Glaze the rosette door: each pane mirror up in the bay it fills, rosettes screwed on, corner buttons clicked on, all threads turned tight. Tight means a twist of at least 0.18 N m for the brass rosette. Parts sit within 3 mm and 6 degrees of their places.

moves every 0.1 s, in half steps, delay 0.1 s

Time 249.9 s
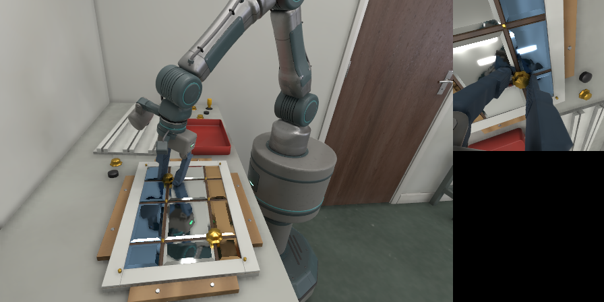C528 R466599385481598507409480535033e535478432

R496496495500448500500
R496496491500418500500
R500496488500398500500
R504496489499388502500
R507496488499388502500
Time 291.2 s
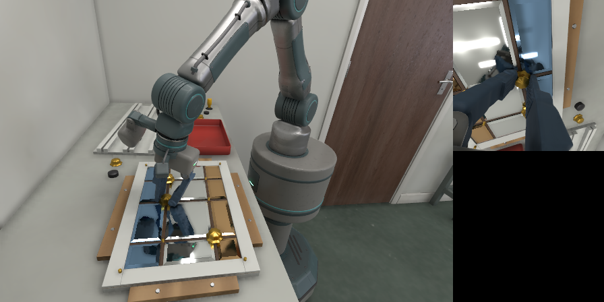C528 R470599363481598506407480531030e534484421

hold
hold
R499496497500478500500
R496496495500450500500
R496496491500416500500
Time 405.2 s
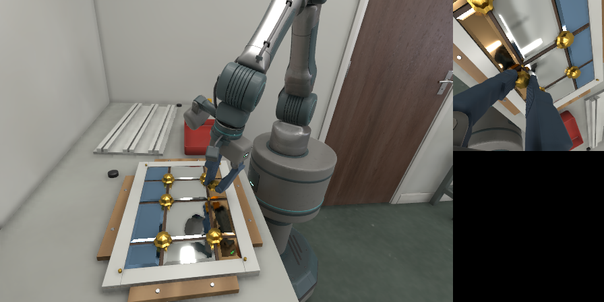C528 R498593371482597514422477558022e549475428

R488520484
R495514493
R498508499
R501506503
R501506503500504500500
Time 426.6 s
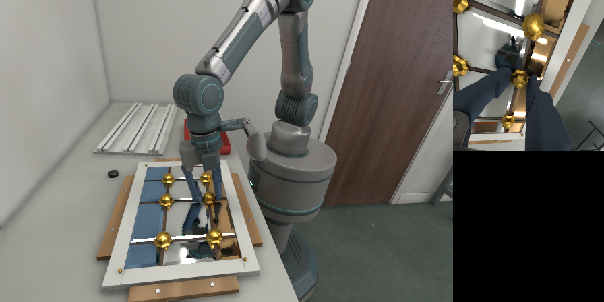C528 R502598367518598507592481536033e539480424

R490498515502376501500
R487498511500380500500
R490500506500400500500
R490500501500428500467
R496500500501460503500
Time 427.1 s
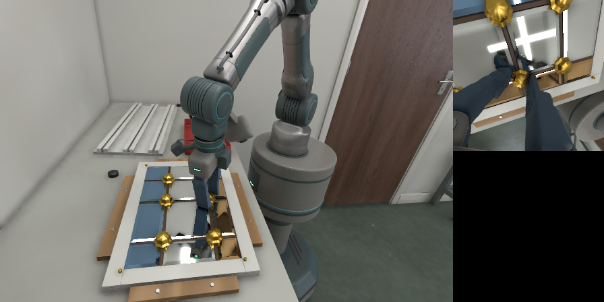C528 R499598370505598519522480595033e541480421

hold
R502496501
hold
hold
R503496504500504500500
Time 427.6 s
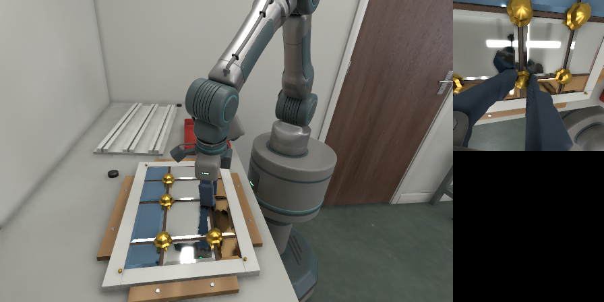C528 R499599369502598520511480597022e542480421

R504496502500524500500
R507496499500550500500
R510496499498584499500
R512496495498608499500
R513496493498620499500
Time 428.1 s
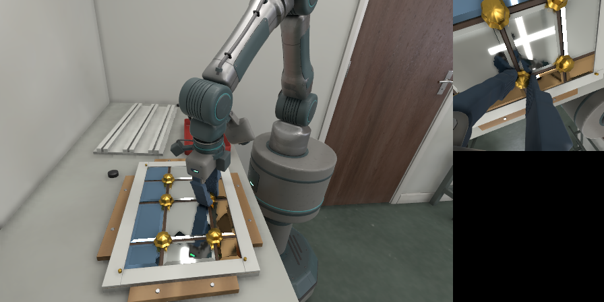C528 R500599369511598516558481579022e539481422

R509496491498622499500
R508496489498624499500
R506496489498624499500
R502496488498624499500
R500496488498624499500
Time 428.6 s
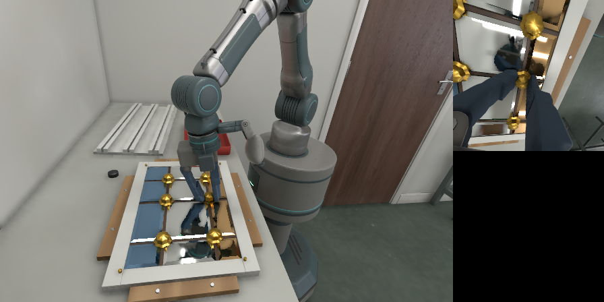C528 R501599365519598497597481487022e539479426

R497496489499624497500
R494496490498622499500
R493496492498622499500
R491496495498622499500
R490496497498620499500
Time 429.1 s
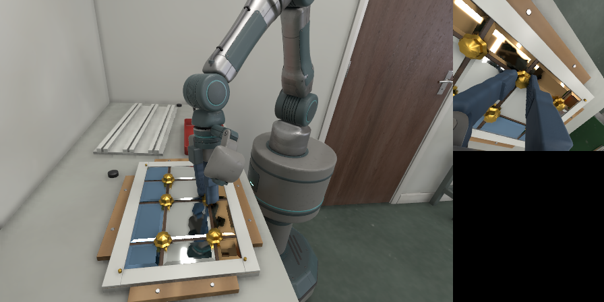C528 R499599363507598482535481408022e543475431

R489496499498614499500
R490496501498610499500
R491496504498606499500
R493496505497604501500
R493496508497602501500
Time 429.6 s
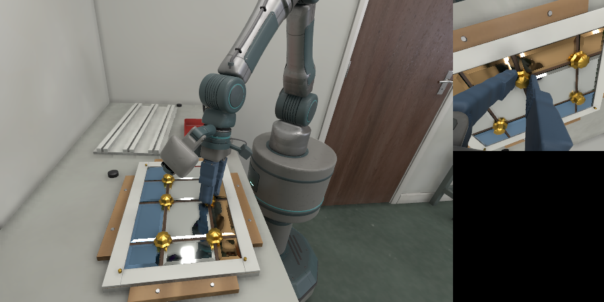C528 R496599363489598484446481418022e547474432

R495496509497602501500
R496496511497606501500
R498496512499608502500
R499496511500596500500
R500496509500576500511
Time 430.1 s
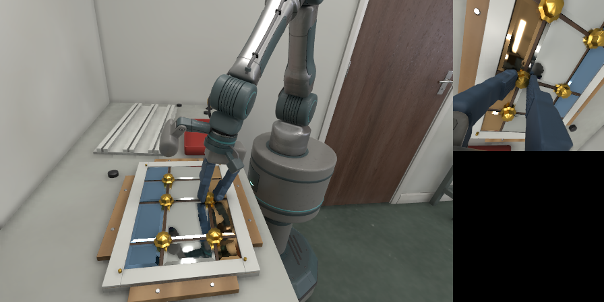C528 R495599366480598498402480491022e548475429

R502496505500546500500
R501496503499520502500
hold
hold
hold
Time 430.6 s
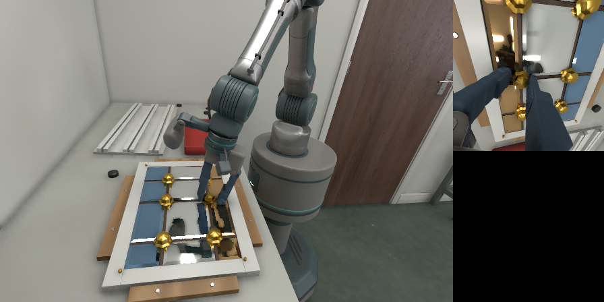C528 R495598366480598502403480512033e548475428

R499496497500476500500
R497496494500448500500
R498494492500418500500
R503496490500400500500
R508496489500392500500
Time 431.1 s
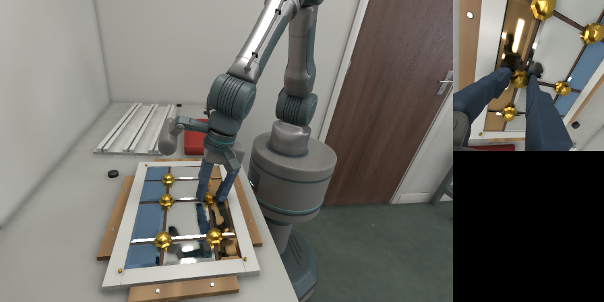C528 R494598364482598493409480464033e548474430

R510498490499392502500
R512496491499392502500
R513496493500392500500
R514496496500392500500
R517498498500390500500
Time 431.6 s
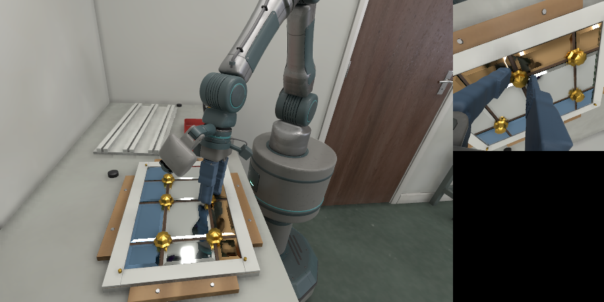C528 R497598362495598481475480405033e546474432

R519498503500386500500
R518498505500382500500
R518498510500378500500
R517498511500376500500
R515498515500376500500
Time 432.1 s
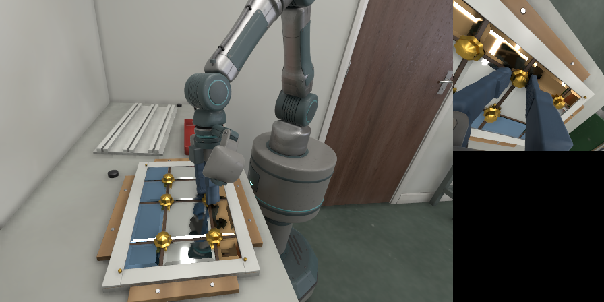C528 R501598363513598486568481429033e542476430

R509498516500376500500
R507498520500376500500
R503498520502376501500
R501498519502376501500
R497496519502378501500
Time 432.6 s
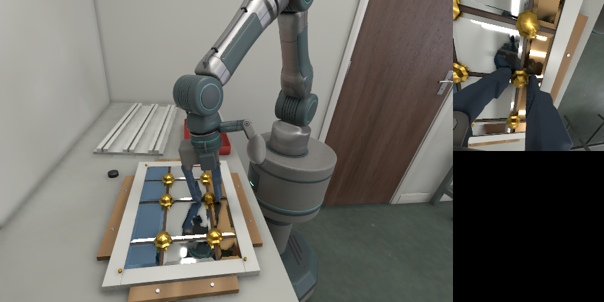C528 R502598367518598505595481526033e539479425

R493498517502378501500
R488498514502378501500
R487498511502380501500
R488498505502400501500
R493498501502426501467
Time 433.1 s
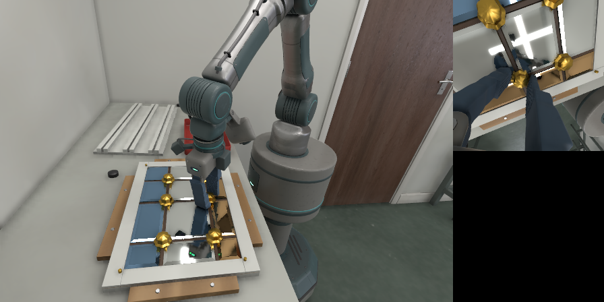C528 R499598370506598519528480594033e541480422

R496500500500460500500
hold
hold
hold
hold
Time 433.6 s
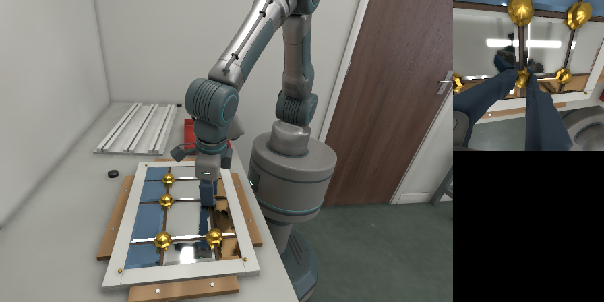C528 R499599369502598520511480597022e541480421

R502500501499524502500
R504500500500548500500
R508500498500580500500
R511500497500602500500
R510500494500614500500
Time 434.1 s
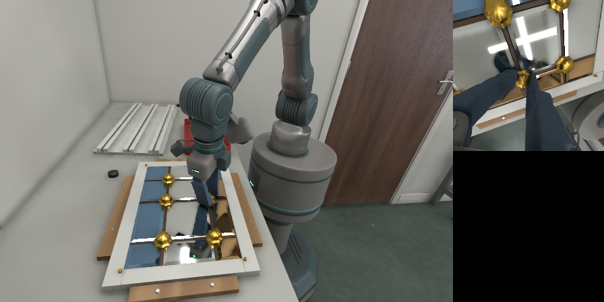C528 R500599368511598516554480582022e540481421

R508500493500616500500
R507500492498616499500
R505500491498618499500
R503500490498618499500
R501500489500618500500
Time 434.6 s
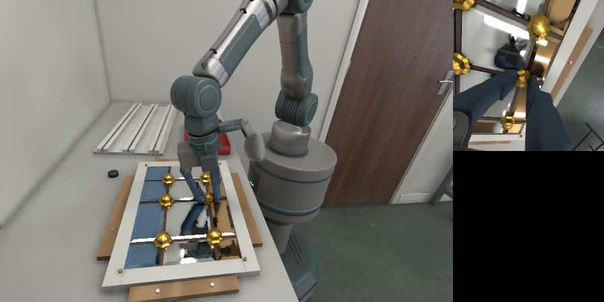C528 R501599366519598500598481499022e538479425

R499500490498616499500
R498500492498612499500
R498500495498582499500
R501500498499552497500
R502500501499532497500
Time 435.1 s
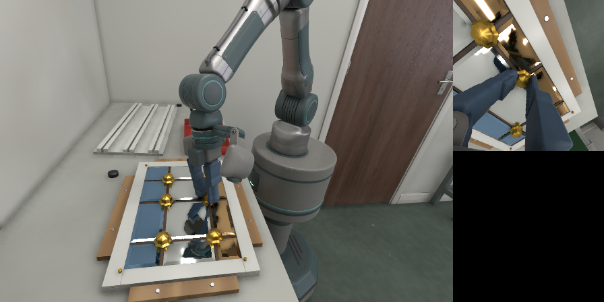C528 R500599363513598486569481431022e541476430

R502500501499528497500
R502500501498528499500
R503500499498530499500
R501500498498542499500
R498500499498554499500
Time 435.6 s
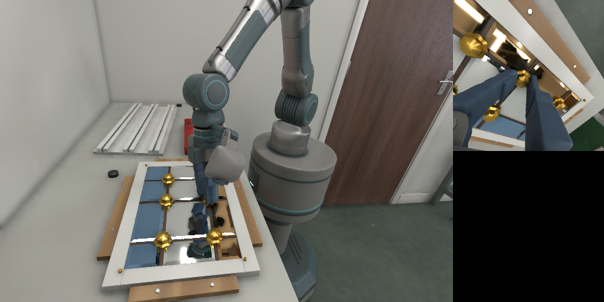C528 R499599363509598483549481415022e542476431

R498500499498560499500
R498500499498560499500
R498500499498562499500
R498500499498560499500
R500500500498546499500
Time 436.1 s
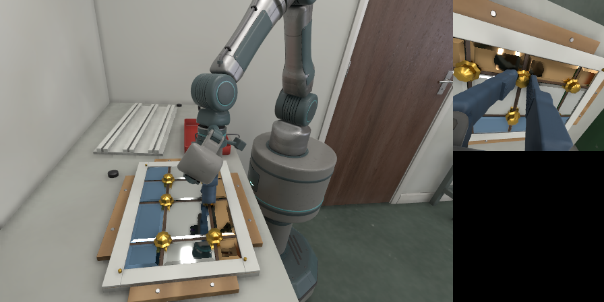C528 R498599363499598481501481402022e545474432

R500500500496532498500
R502500501496524498500
R502500501498522499500
R503500499497522501500
R502500501497524501500
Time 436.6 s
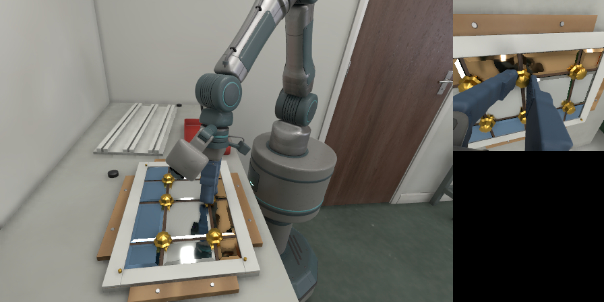C528 R497599363495598481479481404022e546474432

R500500500498536499500
R499500502498550499500
R499500502498560499500
R498500504497560501500
R499500502497548501500
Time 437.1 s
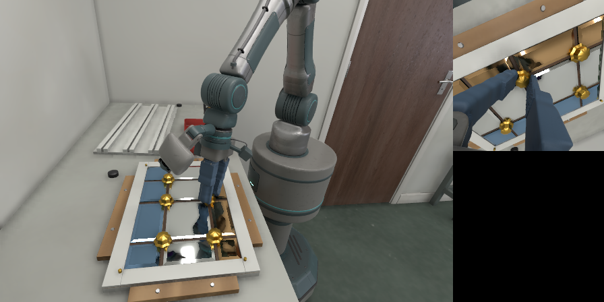C528 R496599364488598484444480420022e547474432

R502498501500494500500
hold
hold
hold
hold
R501498503500506500500
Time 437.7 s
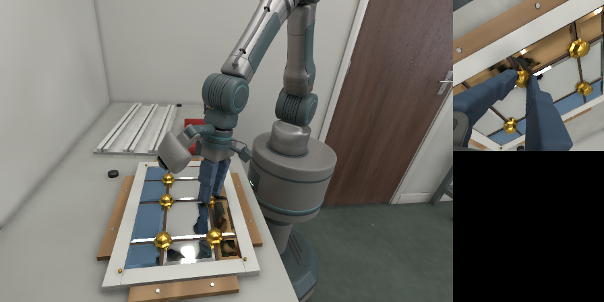C528 R496599363489598484445481418022e547474432

R501498503500514500500
hold
hold
hold
R502498501497504501511
R501496503
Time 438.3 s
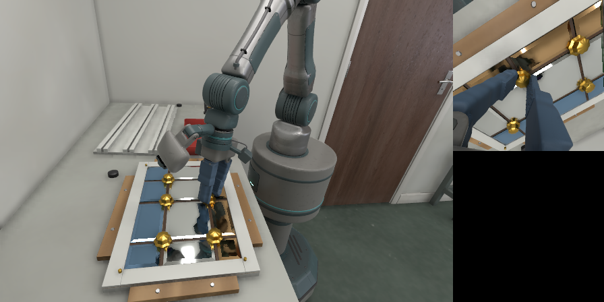C528 R496599364488598485441481422022e547474432

R501496503500502500500
hold
hold
hold
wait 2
R502490501
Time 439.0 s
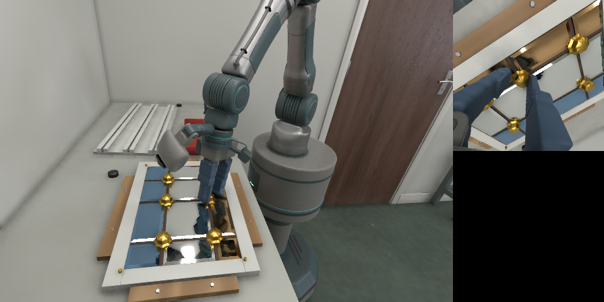C528 R496598364488598485440481422033e547473432

R500478500
R499462515499500502504
R495452543500502500500
R492448578500502500508
R488450605500504500500
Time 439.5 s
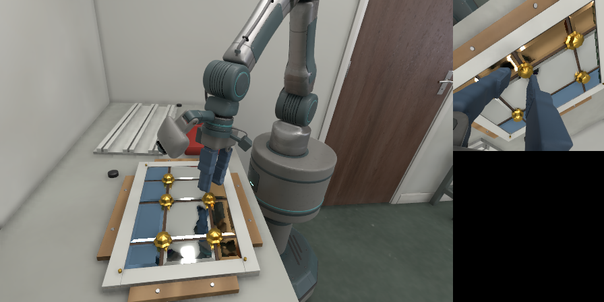C528 R495590371488598485440481423041e551470440

R489462626
R488476635501502498500
R486490638501502498500
R486498638
R488500639
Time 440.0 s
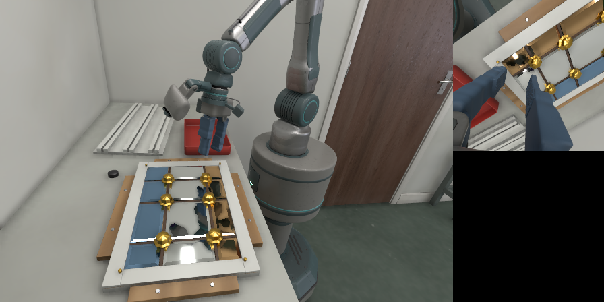C528 R492585400488598484438480424041e560465456

R487500641502502501500
R485500640
R485500640504502500500
R486500638504502500500
R488500639
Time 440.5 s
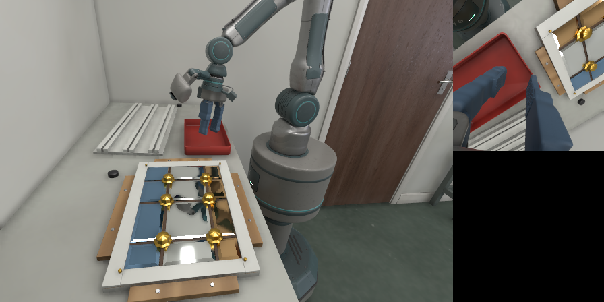C528 R489585437488598484437480425041e570464466

R487500641
R487500641504502500500
R485500640
R485500640
R485500640503502499500
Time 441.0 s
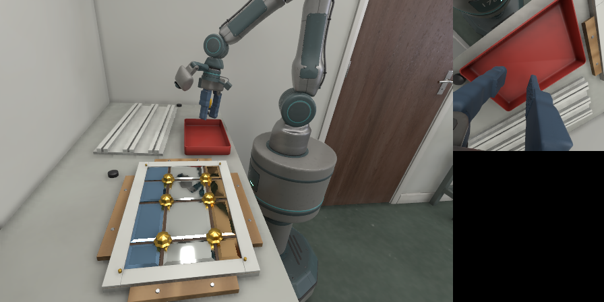C528 R486585468488598485437480425041e569464467

R487500641
R488500639503504499500
R488500639
R486508638
R485522636505502498500
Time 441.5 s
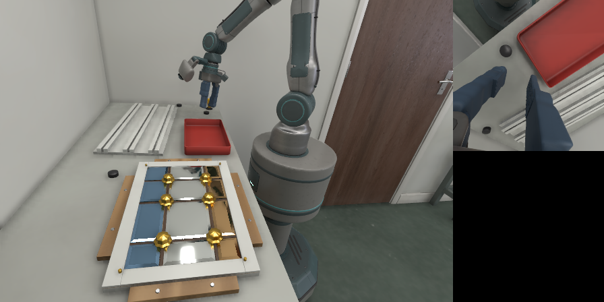C528 R482586506488598484435480427041e556466477

R487538625
R490546611504504500500
R494546583
R498540546503502499500
R498528517
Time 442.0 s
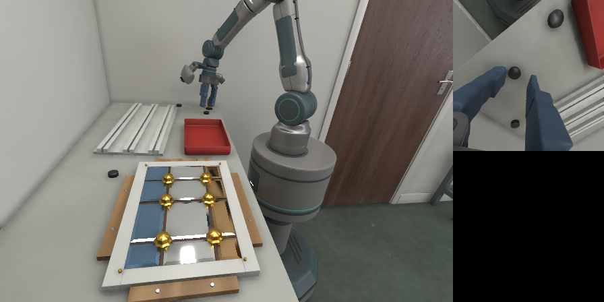C528 R480596530488598486433481428041e544471491

R498514504
hold
R503498499
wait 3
R501498498
hold
hold
R502496496
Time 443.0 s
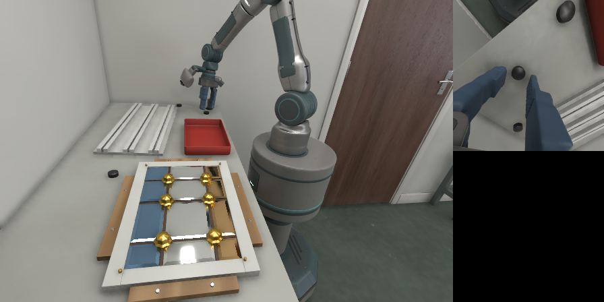C528 R480598530488598487433482428041e543472492

hold
hold
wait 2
R507508499500500500489
R513516498502502501500
R513524498
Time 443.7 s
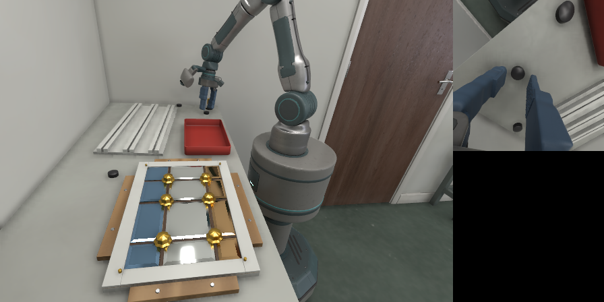C528 R480599530488598487433482428041e542472493

R508522498
R504520500
R502514501500500500493
hold
R499502497
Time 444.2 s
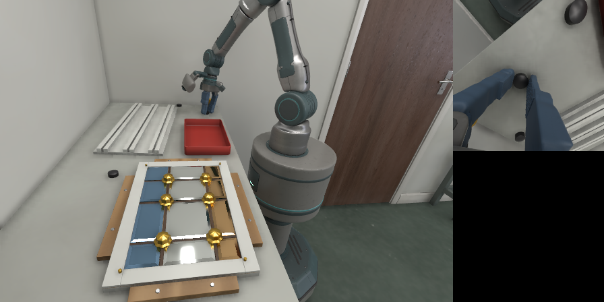C528 R482604530488598487433483428026e541473494

R499490497
R501474494500500500495
R506450476
R511432454
R512420427
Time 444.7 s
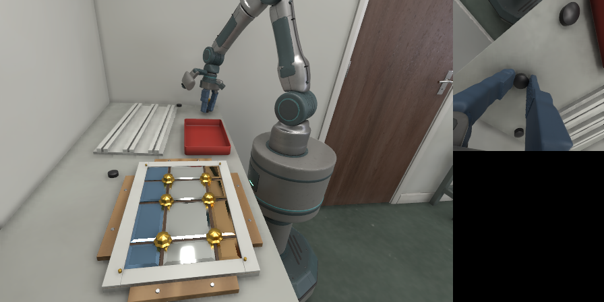C528 R482598527488599488433483428026e546470488

R515416406
R518430387
R520450375
R521476366
R522490364
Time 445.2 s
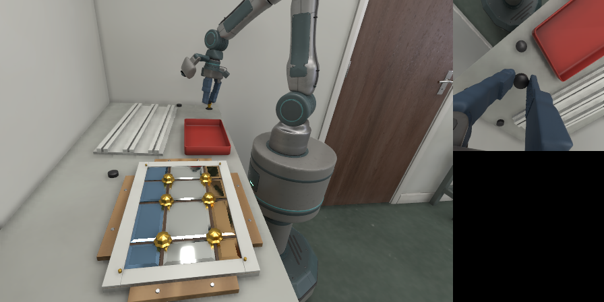C528 R485582502488599489433484428026e564464471

R523498362
R523498362
R522500359
R522498359
R522498359
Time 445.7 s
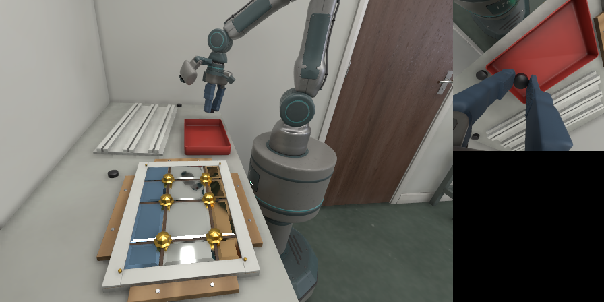C528 R490581468488599489433484428026e577464466

R521498361
R521500361496500500500
R521502361
R523512362
R521524366496500500500
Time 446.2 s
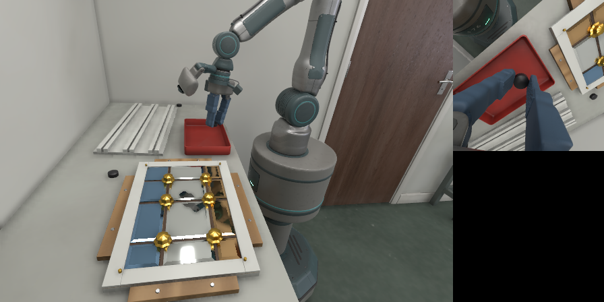C528 R495582433488599489432484428026e575464467

R519536378
R517542398
R511540433
R507532465
R504518489
